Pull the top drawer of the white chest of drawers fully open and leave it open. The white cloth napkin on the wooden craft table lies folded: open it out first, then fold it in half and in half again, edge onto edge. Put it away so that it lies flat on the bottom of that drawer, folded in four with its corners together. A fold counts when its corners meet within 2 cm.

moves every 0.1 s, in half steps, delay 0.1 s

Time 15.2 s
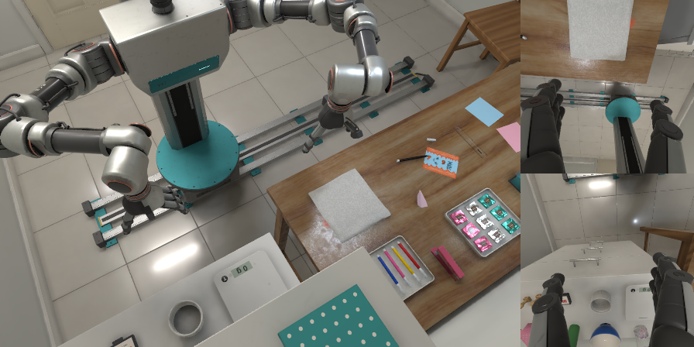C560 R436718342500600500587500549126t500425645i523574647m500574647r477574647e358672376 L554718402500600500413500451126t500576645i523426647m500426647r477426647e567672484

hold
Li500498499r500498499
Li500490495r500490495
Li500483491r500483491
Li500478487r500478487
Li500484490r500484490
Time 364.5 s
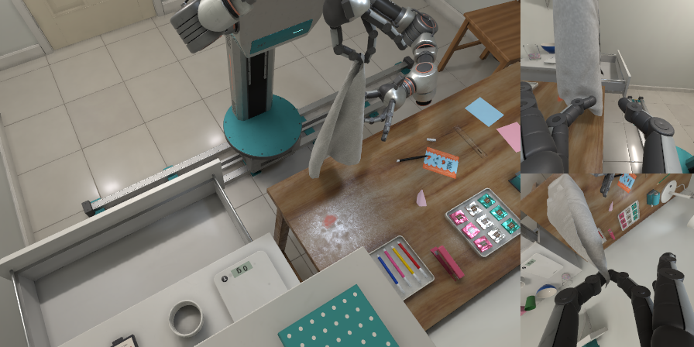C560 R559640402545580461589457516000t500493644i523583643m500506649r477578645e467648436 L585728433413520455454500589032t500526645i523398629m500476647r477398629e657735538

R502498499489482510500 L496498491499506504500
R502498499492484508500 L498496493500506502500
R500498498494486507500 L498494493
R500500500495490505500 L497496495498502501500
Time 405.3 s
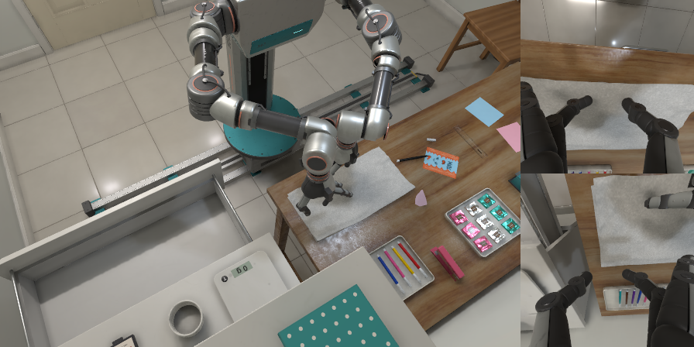C560 R546746361510598482587500549044t500468645i523600631m500530647r477602629e468692418 L573768405507600498587495549043t500531645i523397629m500470647r477397629e598694483

L501522494
L500514498
L500510500
L502510500
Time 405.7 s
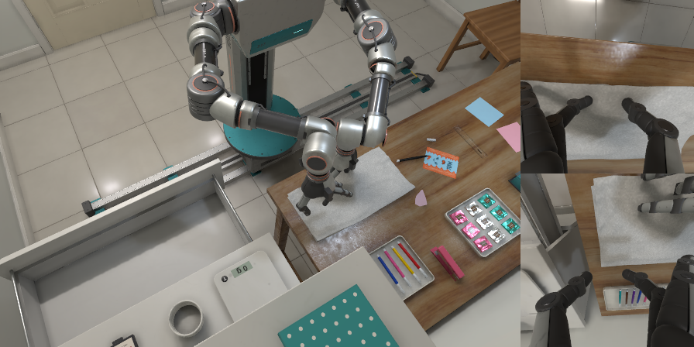C560 R546746361510598482587500549044t500468645i523600631m500530647r477602629e468692418 L573773404507600497587495549043t500531645i523397629m500471646r477397629e597698482

hold
hold
L504510501500500502500m500499502
L504510501499500506500m500498502
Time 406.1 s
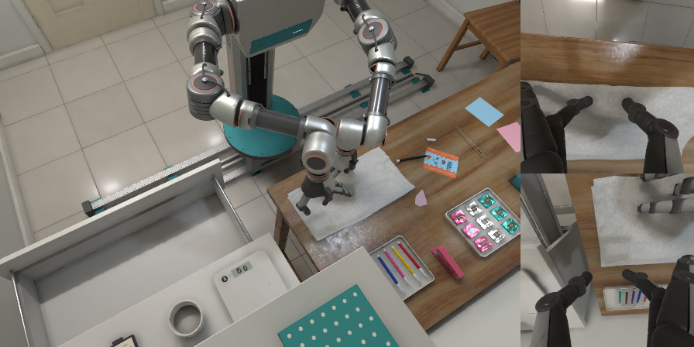C560 R546746361510598482587500549044t500468645i523600631m500530647r477602629e468692418 L573774404507600497587495549043t500531645i523397629m500471645r477397629e597698482

hold
L502508500500500500500m500498502
L502508500
hold
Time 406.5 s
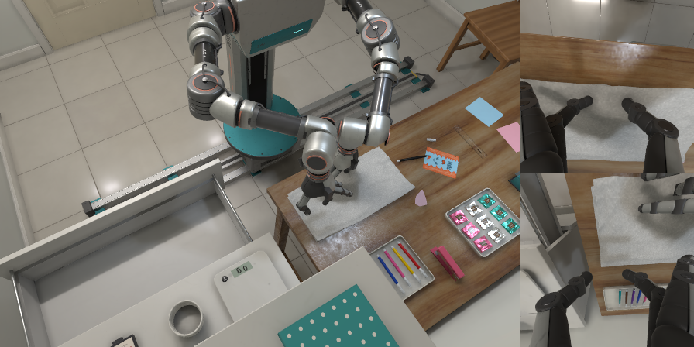C560 R546746361510598482587500549044t500468645i523600631m500530647r477602629e468692418 L573774404504600495587499549043t500531645i523397629m500471646r477397629e600698483

Lt500498500m500501501
L506510501t500496500m500504500
L507508504
L509508504t500496500
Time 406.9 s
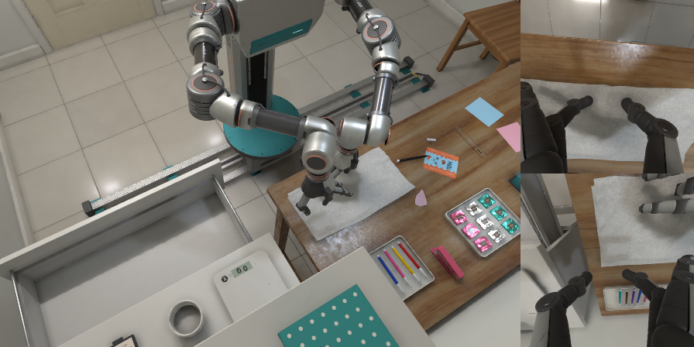C560 R546746361510598482587500548044t500468645i523600631m500530647r477602629e468692418 L573774404503600495587499549040t500529645i523397629m500471646r477397629e600698483

L507508504t500496500m500504500
L507508504t500496501m500504501
L509508504t500496501
L509508504t500496501m500503501
